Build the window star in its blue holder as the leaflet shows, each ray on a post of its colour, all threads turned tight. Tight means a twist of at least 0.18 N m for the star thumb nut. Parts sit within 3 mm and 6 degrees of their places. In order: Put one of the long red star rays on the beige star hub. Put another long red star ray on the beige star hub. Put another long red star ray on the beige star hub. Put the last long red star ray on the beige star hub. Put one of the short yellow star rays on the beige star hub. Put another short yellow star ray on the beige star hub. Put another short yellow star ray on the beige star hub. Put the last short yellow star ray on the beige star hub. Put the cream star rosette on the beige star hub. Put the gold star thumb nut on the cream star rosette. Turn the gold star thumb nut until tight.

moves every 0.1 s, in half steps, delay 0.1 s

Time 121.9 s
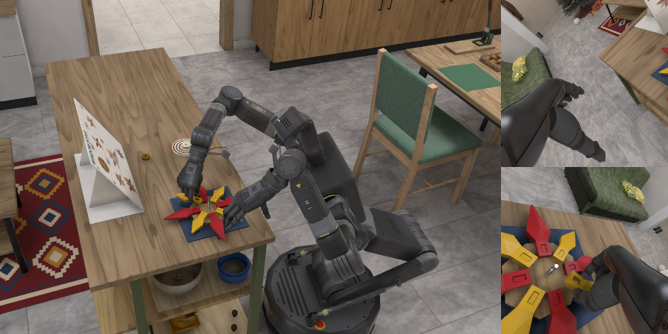C539 R464815590500600500462500407008t517531624i516563625m507545562r490543556l478542551e493772688 L510753505500600500598500521096t515512623i521394624m504394625r487393622l472396602e576761476

hold
hold
hold
R500502502
R501508504
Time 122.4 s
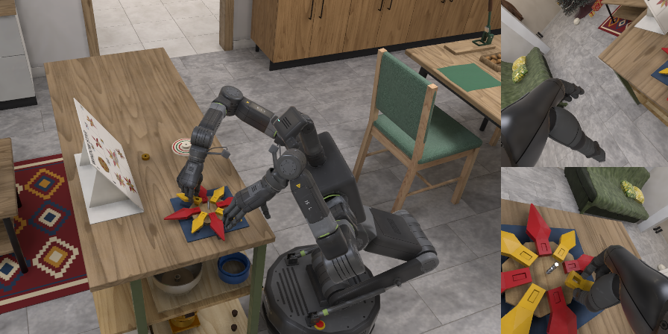C539 R464816590500600500462500407008t517531624i516563625m507545562r490543556l478542551e493773689 L510753505500600500598500521096t515512623i521394624m504394625r487393622l472396602e576761476

R501510504
R503510504
R502510502t502532486
R502512502
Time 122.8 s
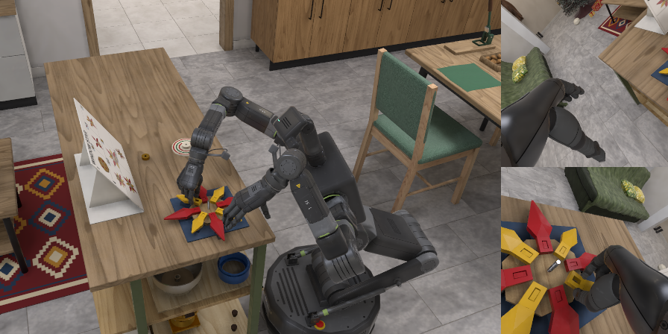C539 R464818591500600500462500407008t517531624i516563625m507545562r490543556l478542551e493774689 L510753505500600500598500521096t515512623i521394624m504394625r487393622l472396602e576761476

R502508502
hold
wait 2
R500500502500502500500
R500504502t502525490i504474489
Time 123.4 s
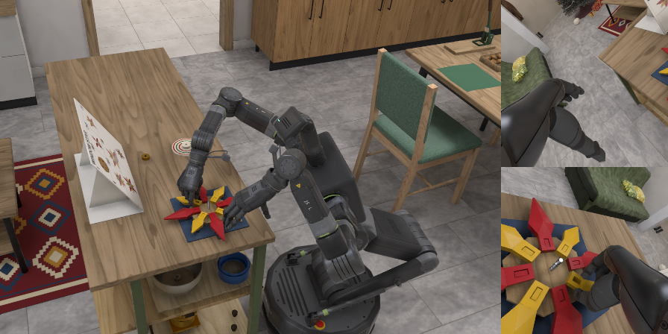C539 R464820591500600500462500407008t516531624i516563625m507545562r490543556l478542551e492775689 L510753505500600500598500521096t515512623i521394624m504394625r487393622l472396602e576761476

R502504502t501509498i501491498
R502502502t500499500i499500500
R502500502i499501500
Rt500498500i500502500
